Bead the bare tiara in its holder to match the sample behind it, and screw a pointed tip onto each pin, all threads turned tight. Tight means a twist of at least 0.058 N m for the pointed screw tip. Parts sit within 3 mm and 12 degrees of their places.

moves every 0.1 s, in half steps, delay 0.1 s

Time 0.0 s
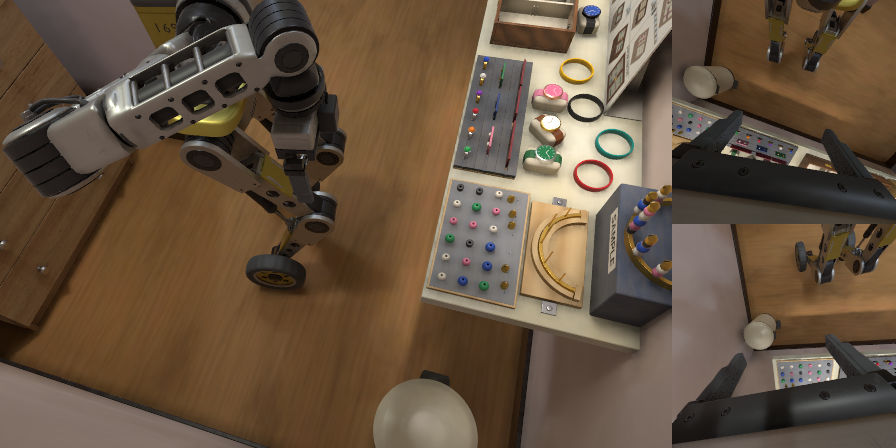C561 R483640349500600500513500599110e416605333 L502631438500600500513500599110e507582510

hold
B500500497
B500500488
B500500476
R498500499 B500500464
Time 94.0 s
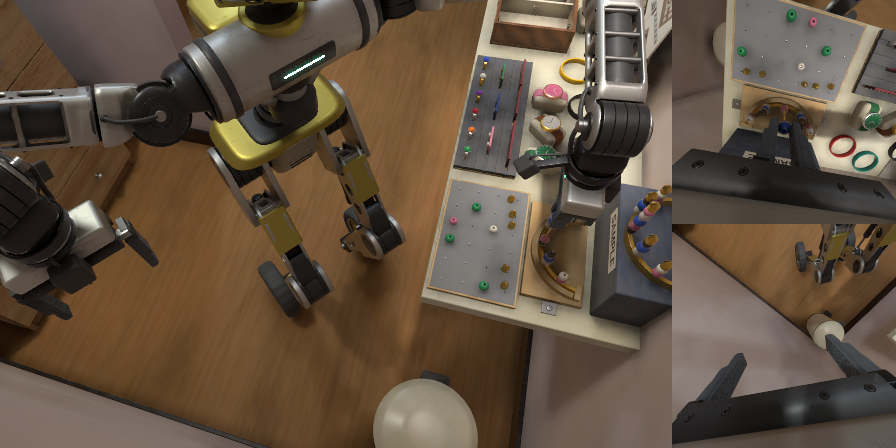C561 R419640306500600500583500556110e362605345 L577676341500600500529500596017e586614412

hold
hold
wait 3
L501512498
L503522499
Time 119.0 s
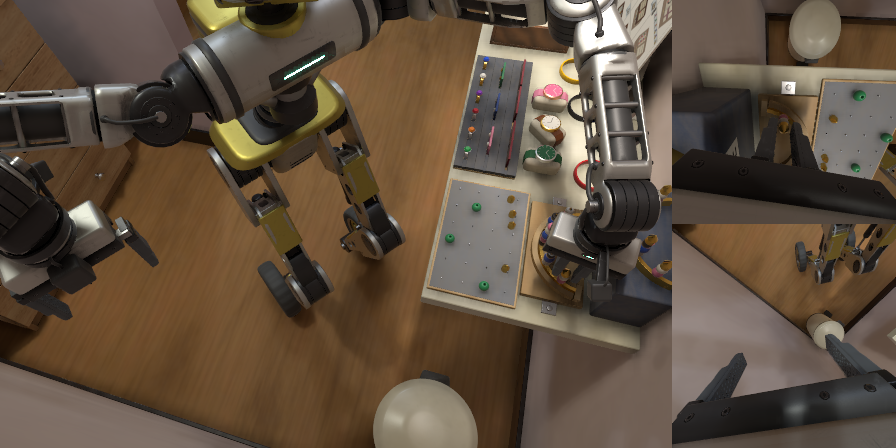C561 R419640306500600500583500556110e362605345 L581691323500600500407500538019e579619393

L500500500500386500500
L500500500500386500500
L500500500500386500500
L500500500498412499490
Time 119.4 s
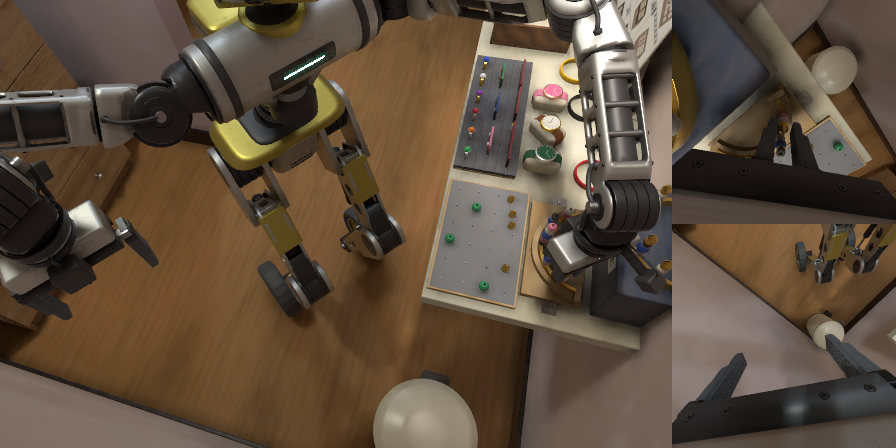C561 R419640306500600500583500556110e362605345 L580691323500600500410500457019e578617392

L500500500500454500500
hold
L500500500500500500496
L500500500500528500500
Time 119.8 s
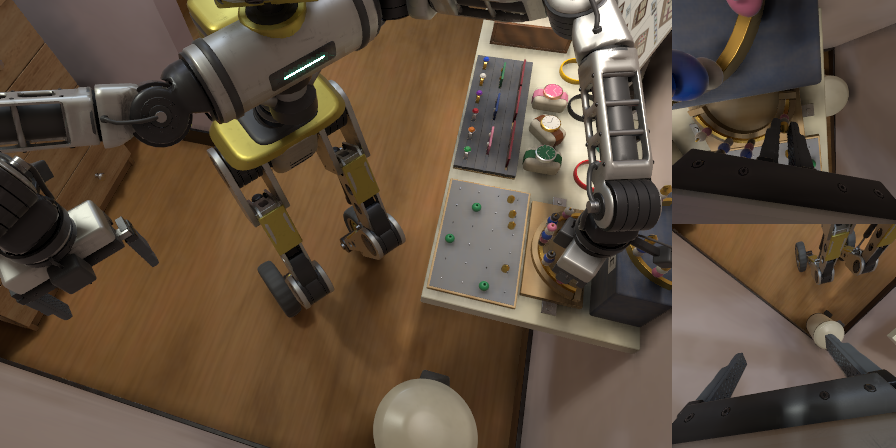C561 R419640306500600500583500556110e362605345 L581691323500600500435500424012e577616392

L500500500500572500500e502504501
L500500500500602500500
L500500500500612500500
L500500500500614500500
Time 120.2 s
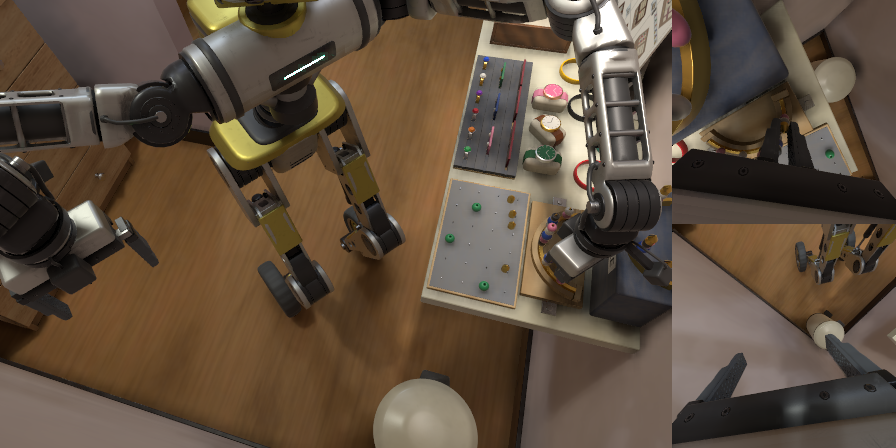C561 R419640305500600500583500556110e362605345 L581691323500600500409500459012e578617393

L500500500498614499500
L500500500498614499500
L500500500500614500500e502506501
L500500500500614500500
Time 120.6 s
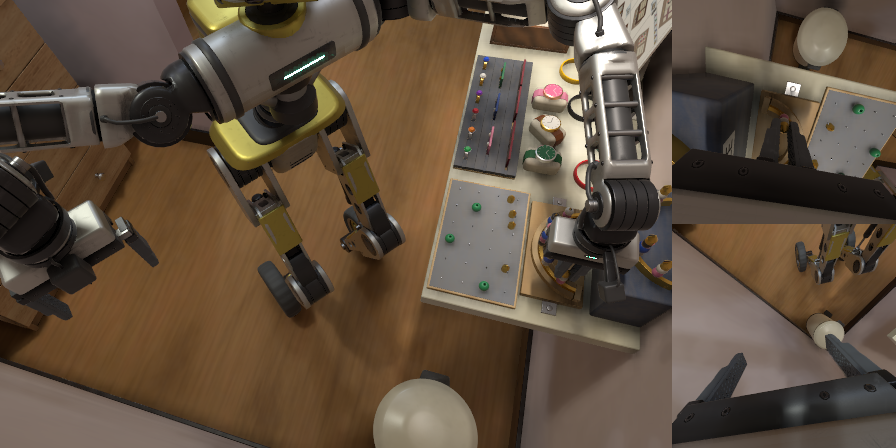C561 R419640306500600500583500556110e362605345 L581691323500600500409500540012e579620394

L500500500500614500500
L500500500500614500500
L500500500500614500500
L500500500500614500500
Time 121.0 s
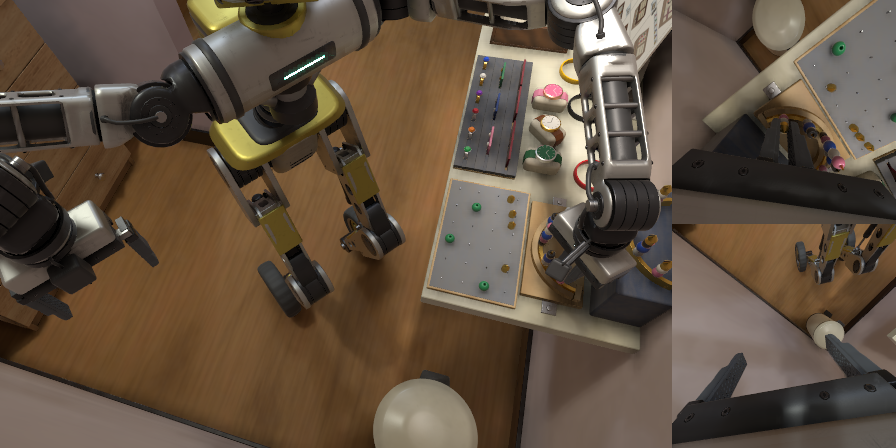C561 R419640306500600500583500556110e362605345 L580691323500600500469500595012e580622394

L500500500500614500500e500502500
L500500500500614500500
L500498500500614500500
L500500500500614500500
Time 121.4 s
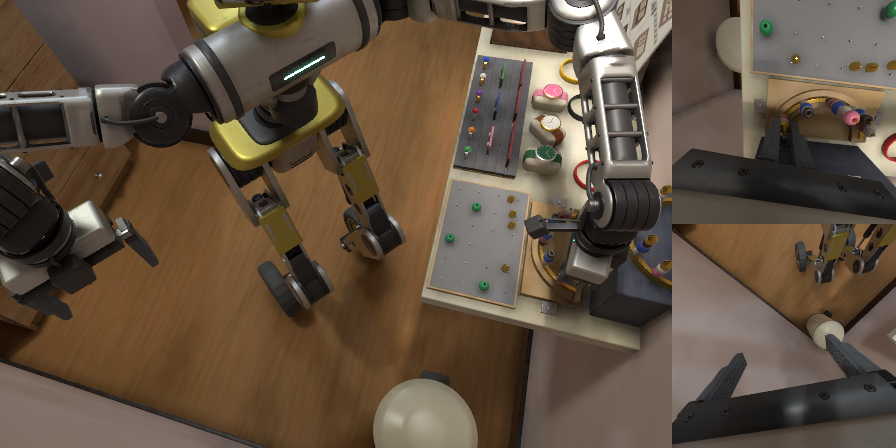C561 R419640305500600500583500556110e362605345 L581691323500600500549500587012e580623394

L500500500500612500500
L500500500500588500500
L500500500500544500500
hold
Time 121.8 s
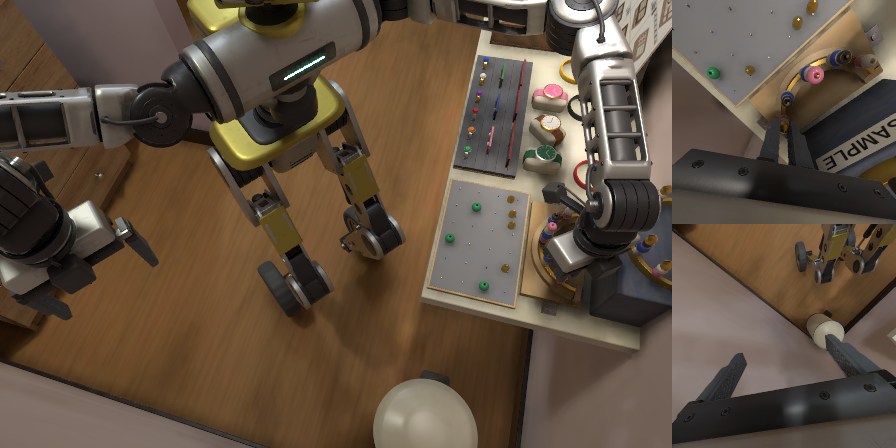C561 R419640305500600500583500556110e362605345 L580691323500600500596500528012e581625394

L500500500500502500500
hold
hold
L500500500500500500510
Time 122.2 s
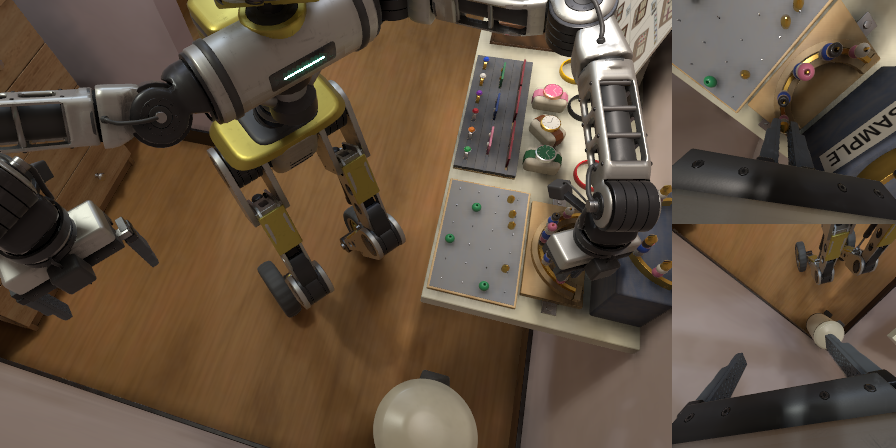C561 R419640306500600500583500556110e362605345 L581691323500600500597500523012e581625394

L500500500500500500507
hold
hold
L500498500498474499500
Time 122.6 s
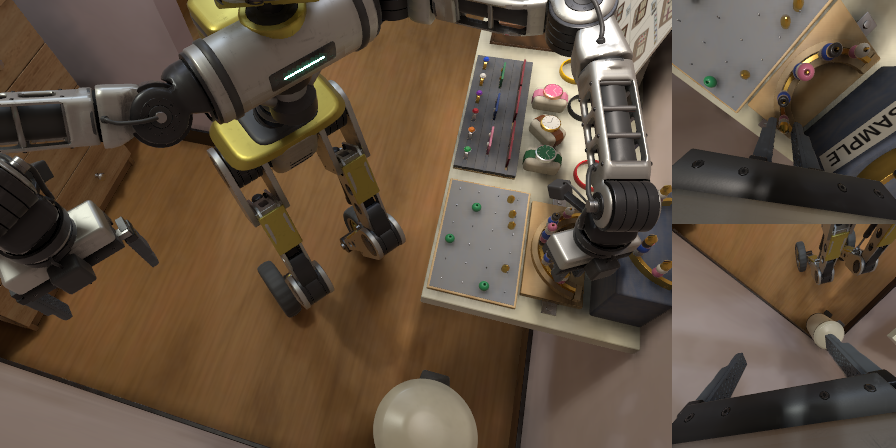C561 R419640306500600500583500556110e362605345 L581691323500600500597500523022e581625394

L500498500500430500500e498490499
L500500500500398500500
L501502498500388500500
L500502500500386500500
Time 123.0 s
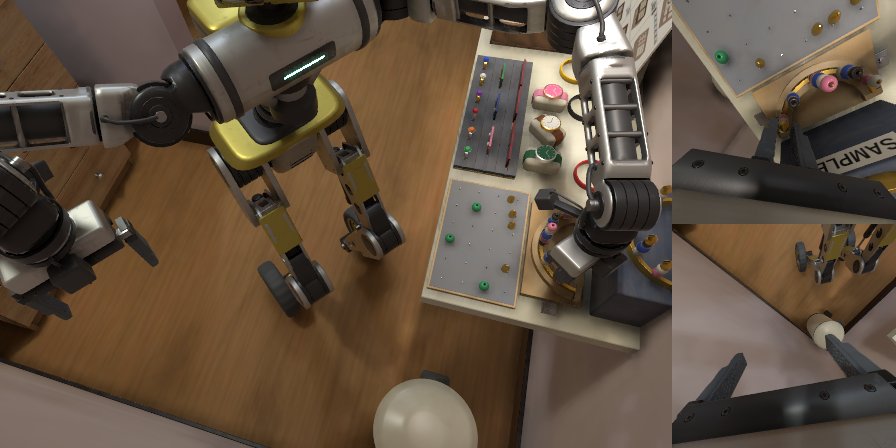C561 R419640306500600500583500556110e362605345 L581691323500600500579500562019e580624394

L500500500500386500500
L500498500500386500500e496486498
L500498500500386500500
L500500500500386500500
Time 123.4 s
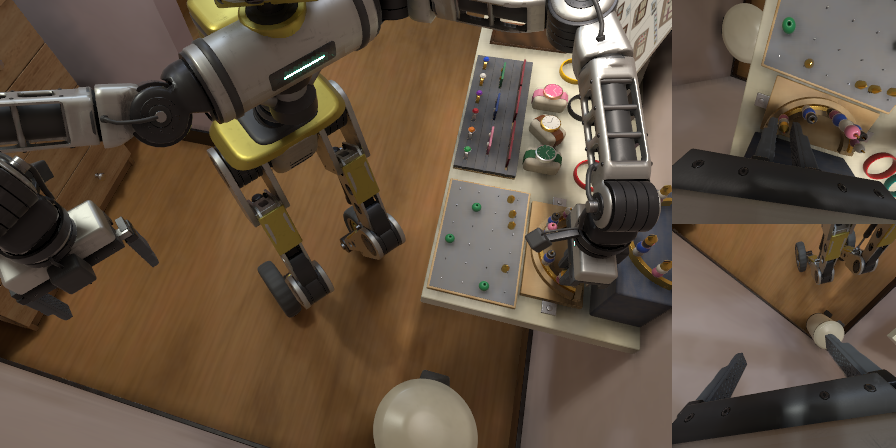C561 R419640306500600500583500556110e362605345 L581691323500600500507500600019e580622394

L500502500500386500500
L500500500498386499500
L500498500498386499500e496482500
L500500500500386500500
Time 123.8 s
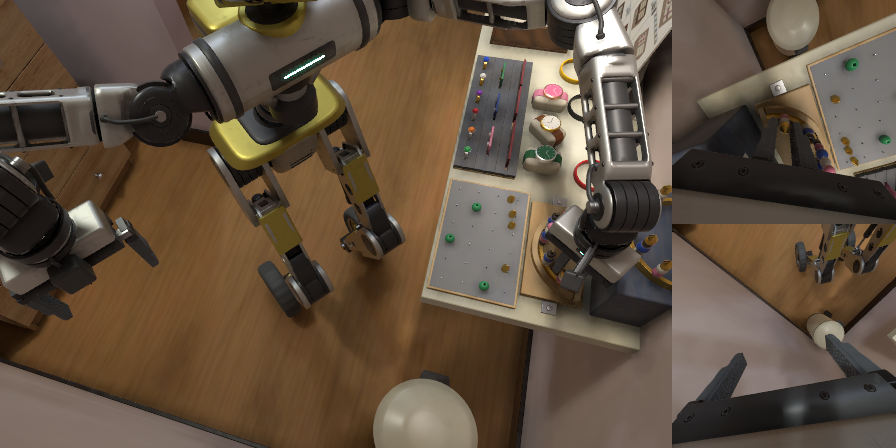C561 R419640305500600500583500556110e362605345 L581691323500600500431500572019e579621393

L500500500500386500500
L500500500500386500500
L500500500499386502500
L500500500500386500500
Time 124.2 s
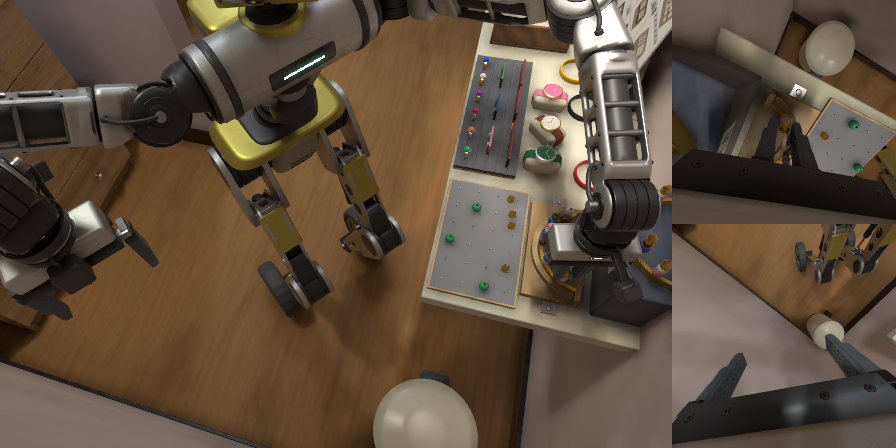C561 R419640306500600500583500556110e362605345 L581691323500600500400500497019e578618393

L500500500500386500500e493486495
L498500499500412500490
L500500500500456500500
L500500500500488500500
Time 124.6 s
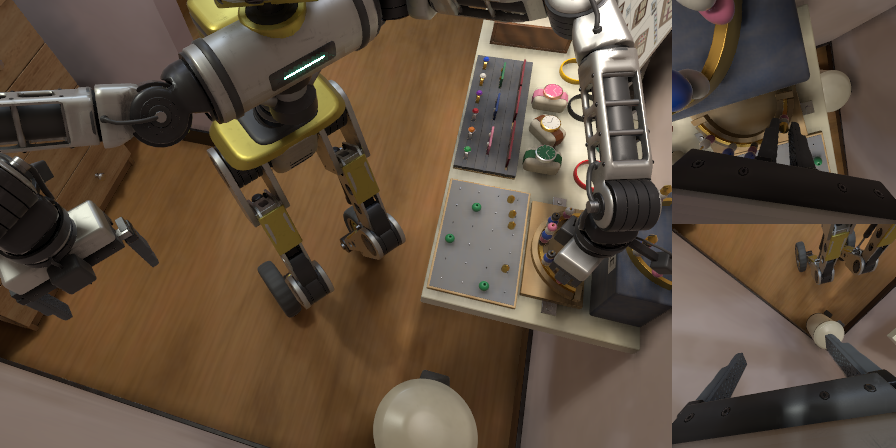C561 R419640306500600500583500556110e362605345 L581691323500600500430500428012e577616392

hold
L500500500500526500496
L500500500500570500500
L500500500500602500500
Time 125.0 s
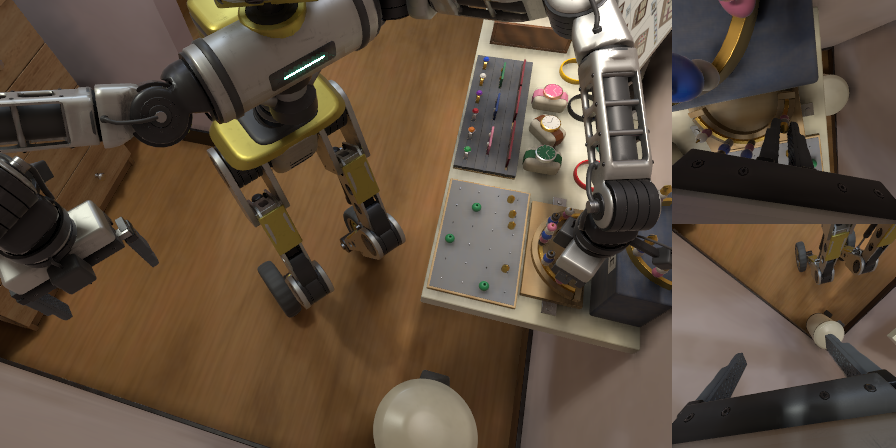C561 R419640306500600500583500556110e362605345 L581691323500600500430500429012e577616392

L500500500500612500500
L502500501500614500500e503506503
L502500501500614500500
L500500500500614500500
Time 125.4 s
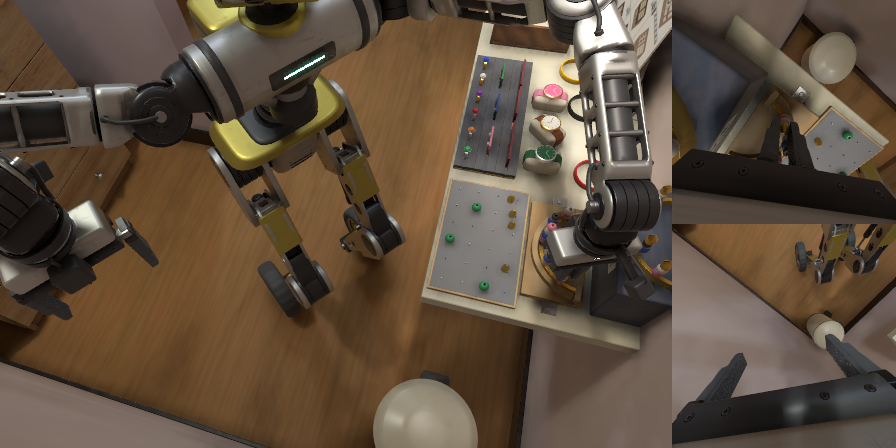C561 R419640306500600500583500556110e362605345 L581691323500600500400500499012e578618393

L500500500500614500500
L500500500500614500500
L500500500500614500500
L500500500500614500500
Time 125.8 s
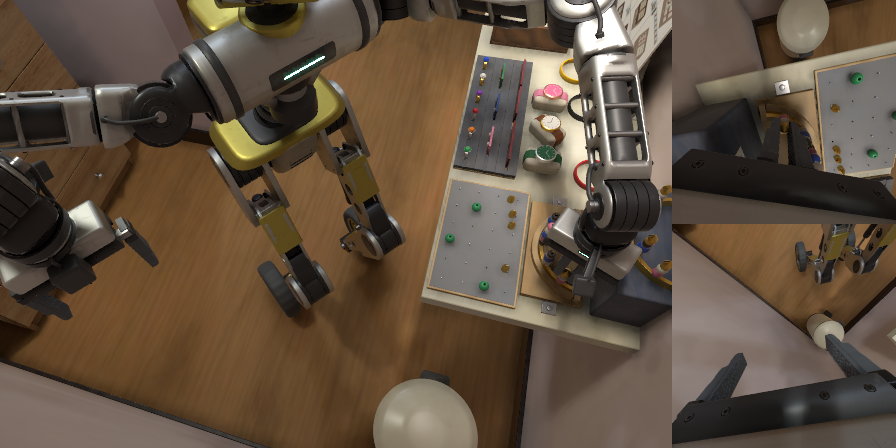C561 R419640306500600500583500556110e362605345 L581691323500600500433500574012e579621393

L500500500500614500500e502504505
L500500500500614500500
L500500500500614500500
L500500500500614500500
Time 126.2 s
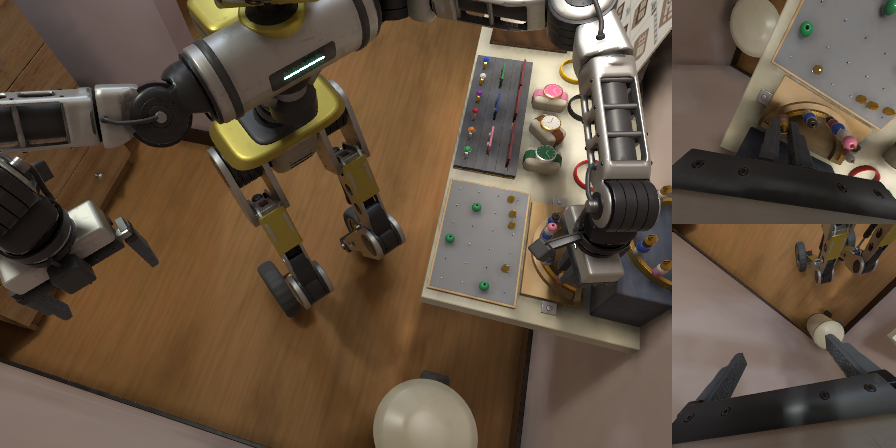C561 R419640306500600500583500556110e362605345 L581691323500600500510500600012e580622394

L500500500500614500500
L501500498500614500500e500502500
L500500500500614500500
L500500500500588500500
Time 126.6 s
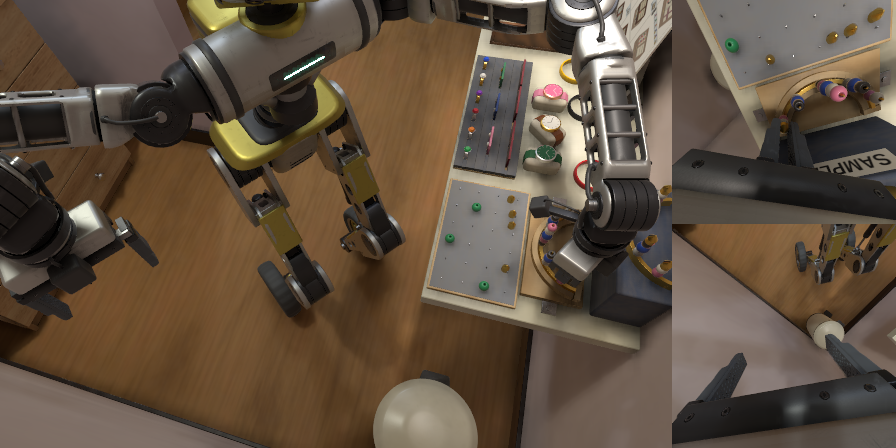C561 R419640306500600500583500556110e362605345 L581691323500600500580500560012e581624394

L500500500500544500500
hold
hold
L500500500500500500510
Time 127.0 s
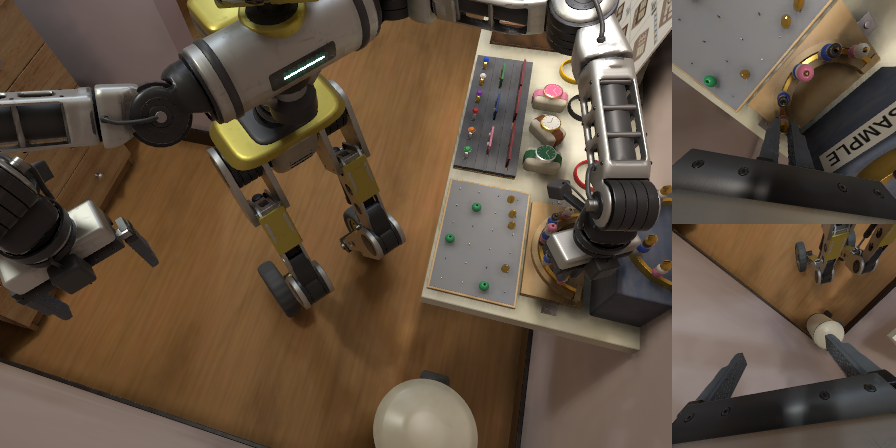C561 R419640306500600500583500556110e362605345 L581691323500600500597500523012e581625394

L500500500500500500507
hold
hold
L500500500500492500500
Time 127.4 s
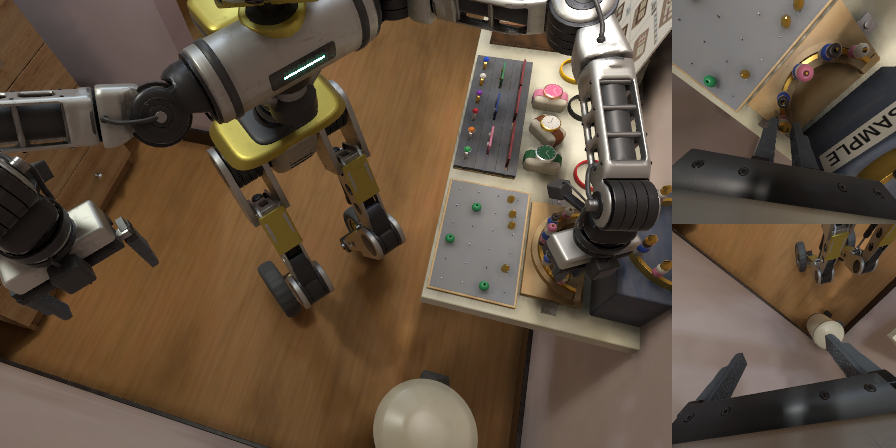C561 R419640306500600500583500556110e362605345 L581691323500600500597500523019e581625394

L500500500500454500500
L500500500500412500500
L500500500500390500500
L500500500499386502500e497486497
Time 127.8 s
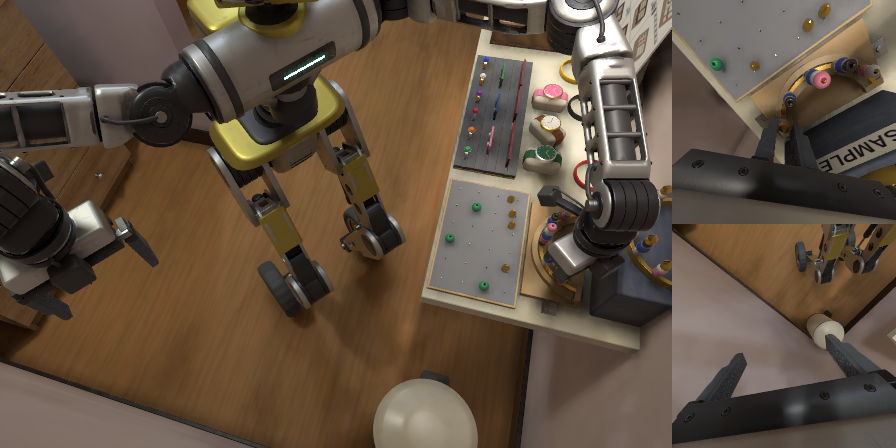C561 R419640306500600500583500556110e362605345 L581691323500600500585500553019e581624394

L500500500499386502500
L500498500500386500500
L500500500500386500500
L500500500500386500500
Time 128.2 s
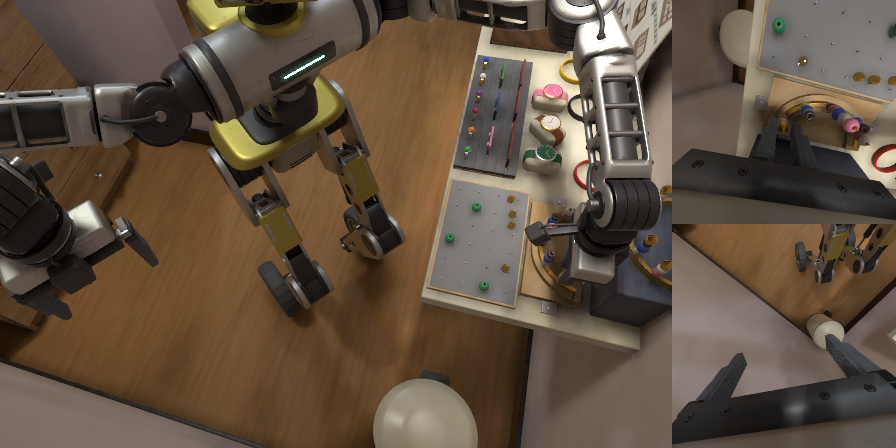C561 R419640306500600500583500556110e362605345 L581691323500600500517500598019e580622394

L500500500500386500500
L500500500500386500500
L500500500500386500500
L500500500500386500500e495488496
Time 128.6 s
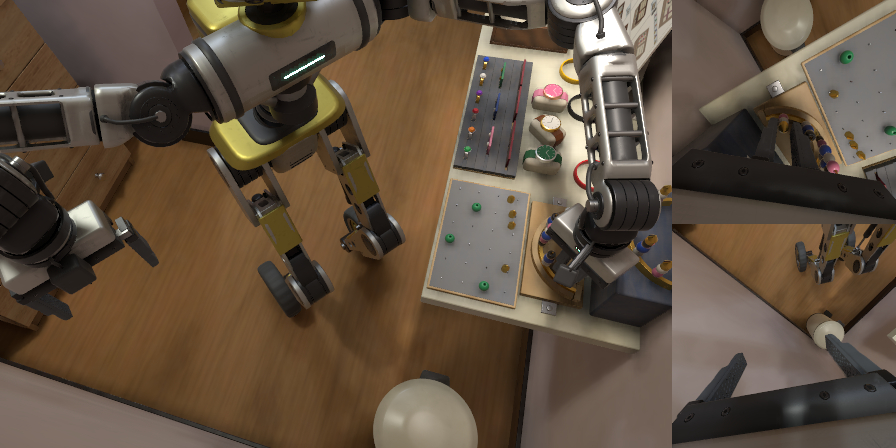C561 R419640306500600500583500556110e362605345 L581691323500600500438500579019e580621394

L500500500500386500500
L500500500500388500500
L500500500500388500500e493486495
L500500500500386500500
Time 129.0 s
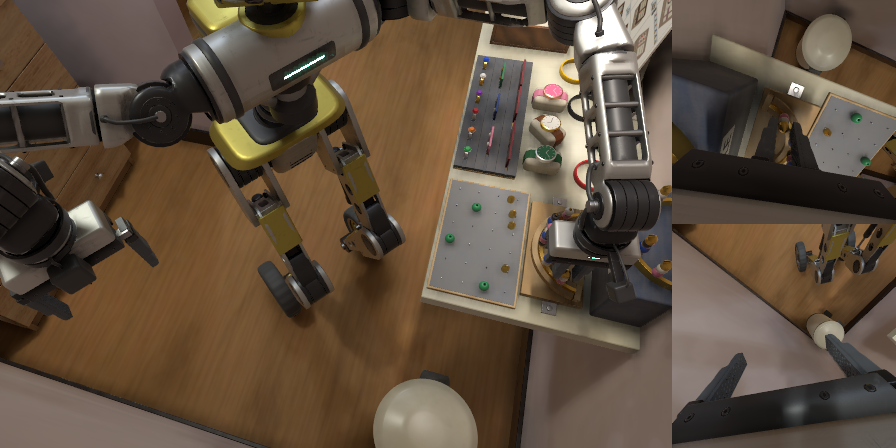C561 R419640306500600500583500556110e362605345 L581691323500600500400500508019e579619393

L500498500500386500500
L500498500500394500490
L500500500500432500500
L500500500500472500500
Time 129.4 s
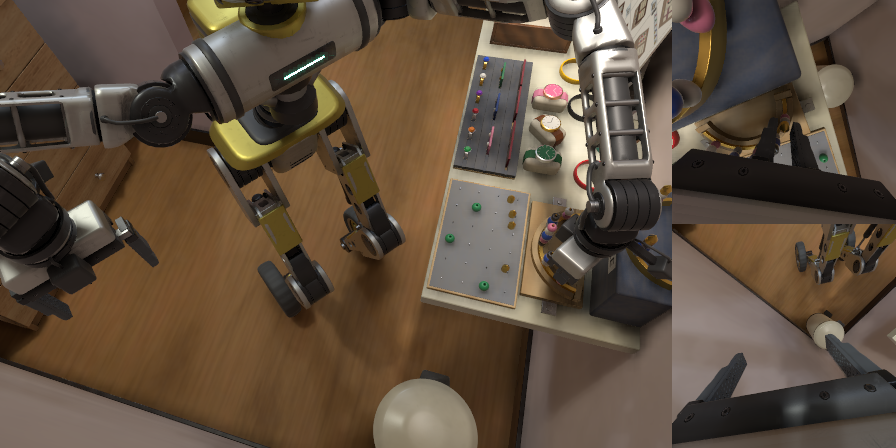C561 R419640306500600500583500556110e362605345 L581691323500600500426500433017e578616392

hold
L500500500500508500500
L500500500500548500496
L500500500500590500500
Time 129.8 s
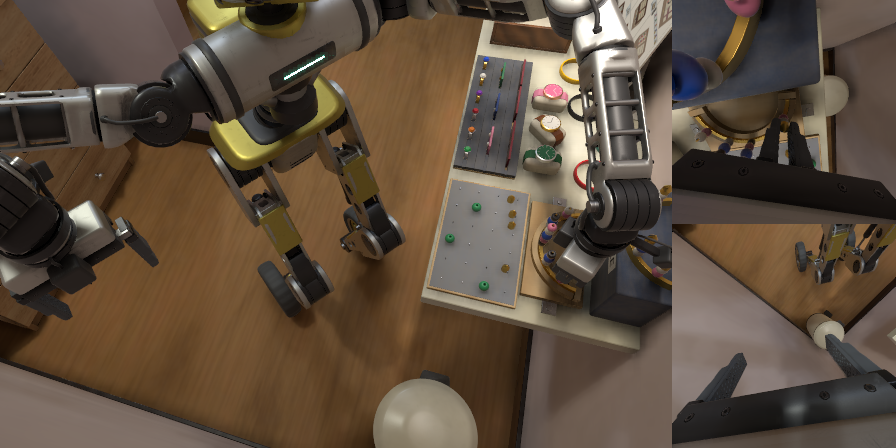C561 R419640306500600500583500556110e362605345 L581691323500600500433500425012e577616392

L500500500500610500500e504508502
L500500500500614500500
L500500500500614500500
L500500500500614500500
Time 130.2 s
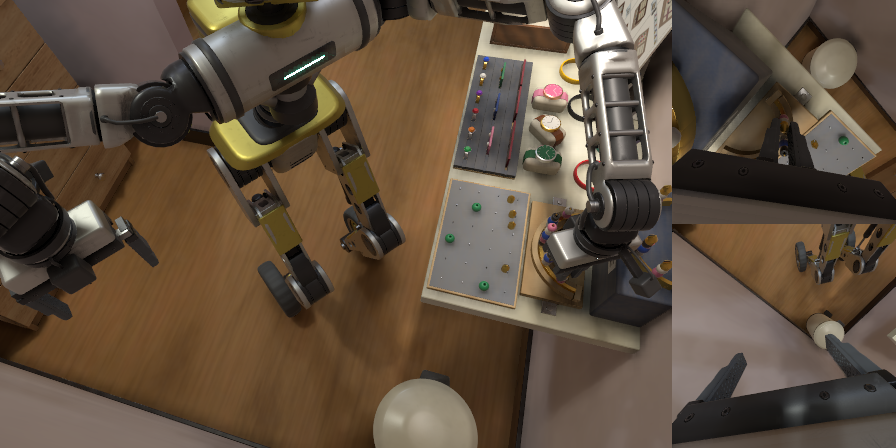C561 R419640306500600500583500556110e362605345 L581691323500600500401500489012e578618393

L500500500500614500500
L500500500500614500500
L500500500500614500500e502504501
L500500500500614500500
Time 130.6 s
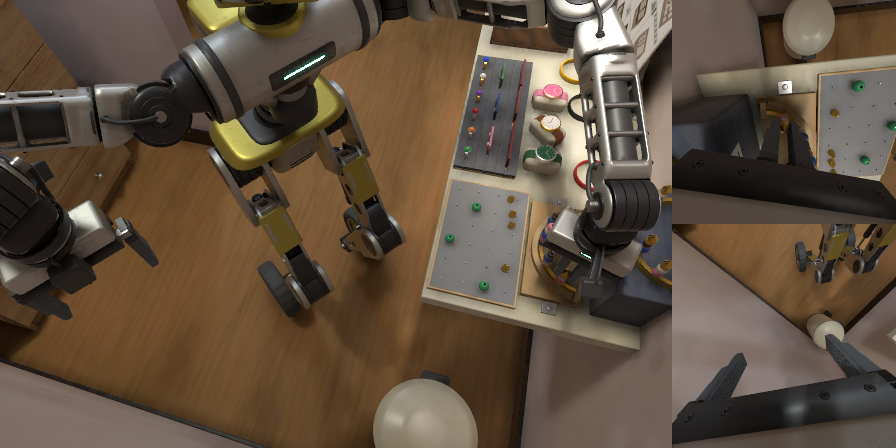C561 R419640306500600500583500556110e362605345 L581691323500600500425500566012e579621394

L500500500500614500500
L500500500500614500500
L500500500500614500500
L500500500500614500500
